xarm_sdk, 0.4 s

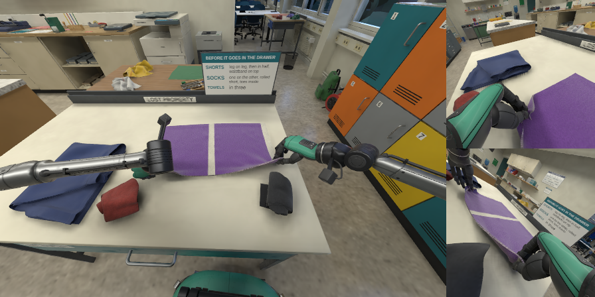R 521 -143 820, 20 32 -93, 66 66 37, 0, tips 18 37 125, 21 51 126, 5 46 125, -13 46 122, -28 49 110. L 464 274 821, 46 1 -89, 2 -100 0, 0, tips 19 -42 124, 23 -55 127, 7 -49 126, -12 -47 122, -28 -49 109. Base. Head 6 36. Camera 172 9 1232, 68 8 -73, 10 -100 -2
right.set_servo_cartesian([520.6, -143.3, 819.8, 158.3, -4.5, 136.6])
right.set_gripper_position(0)
right.move_thumb(17.5, 37.3, 124.7)
right.move_index(21.0, 51.4, 126.0)
right.move_middle(5.5, 45.9, 124.8)
right.move_ring(-12.6, 46.4, 122.0)
right.move_little(-27.9, 48.7, 109.6)
left.set_servo_cartesian([463.7, 274.0, 821.5, 179.8, -27.5, 1.4])
left.set_gripper_position(0)
left.move_thumb(19.2, -42.0, 124.5)
left.move_index(23.2, -54.6, 126.9)
left.move_middle(7.3, -49.2, 125.5)
left.move_ring(-12.1, -47.1, 122.0)
left.move_little(-28.1, -49.2, 109.3)
base.move(0.0, 0.0, 0.0)
head.move(5.7, 35.5)

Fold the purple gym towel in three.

right.set_servo_cartesian([520.6, -143.3, 819.9, 158.3, -4.5, 136.6])
right.move_thumb(20.1, 75.4, 104.3)
right.move_index(18.7, 27.6, 114.8)
right.move_middle(5.5, 35.8, 119.3)
left.set_servo_cartesian([462.1, 275.1, 817.9, 179.9, -28.0, 1.4])
left.set_gripper_position(388)
left.move_thumb(14.5, -15.4, 124.6)
left.move_index(21.1, -76.9, 126.4)
left.move_middle(3.8, -77.5, 125.6)
left.move_ring(-12.1, -73.5, 122.1)
left.move_little(-28.6, -74.6, 109.6)
head.move(5.5, 35.6)
